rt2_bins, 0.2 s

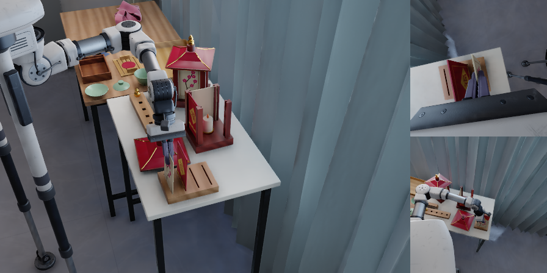R 410 -463 135, -22 -36 -91, -90 43 5, 2. Camera -260 -1274 1090, 55 54 -63, 71 -71 1

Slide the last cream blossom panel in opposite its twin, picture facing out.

0 128 128 133 128 128 128 255
